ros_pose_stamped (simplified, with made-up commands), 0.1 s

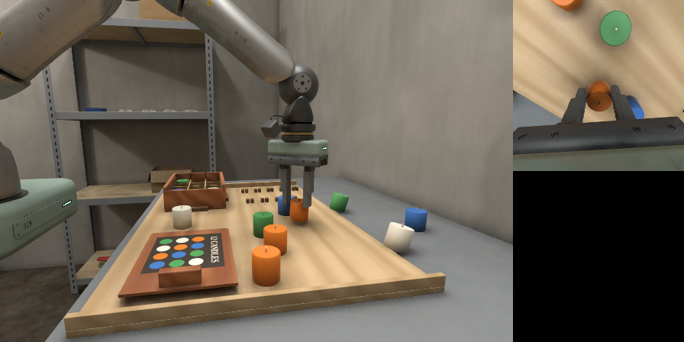R 641 -36 864, 0 -1 -100, -71 71 0, 36. Base. Camera 472 -553 1013, 16 97 -16, 99 -17 -1
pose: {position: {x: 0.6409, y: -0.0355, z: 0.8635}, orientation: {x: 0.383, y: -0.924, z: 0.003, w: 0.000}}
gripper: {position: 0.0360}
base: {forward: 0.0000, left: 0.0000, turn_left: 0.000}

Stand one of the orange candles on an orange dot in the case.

pose: {position: {x: 0.6371, y: -0.0291, z: 0.8963}, orientation: {x: 0.383, y: -0.924, z: 0.002, w: 0.000}}
gripper: {position: 0.0260}
base: {forward: 0.0000, left: 0.0001, turn_left: 0.000}
